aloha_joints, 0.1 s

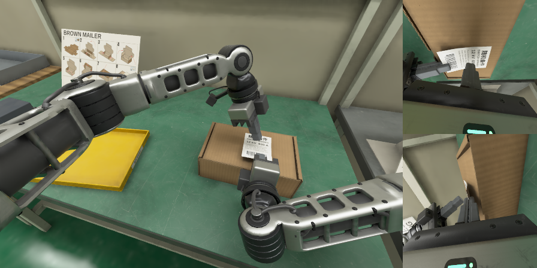R joints 74 22 -114 124 -8 -108 21, 447 -69 98, 96 -8 -26, -26 2 -97, 0. L joints 80 10 -75 68 91 -79 -54, 511 -58 122, -4 -41 -91, 94 -32 10, 0. Torso joints 368. Base. Head 11 41. Camera 123 17 448, 74 15 -66, 20 -98 0
[1.401, 0.168, -1.317, 1.186, 1.594, -1.387, -0.944, 0.00, 1.289, 0.390, -1.982, 2.164, -0.148, -1.885, 0.373, 0.00, 0.368, 0.000, 0.000, 0.000, 0.201, 0.722]

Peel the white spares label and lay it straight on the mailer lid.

[1.396, 0.160, -1.320, 1.181, 1.586, -1.378, -0.942, 0.00, 1.290, 0.391, -1.981, 2.167, -0.146, -1.886, 0.371, 0.00, 0.368, 0.000, 0.000, 0.000, 0.200, 0.722]
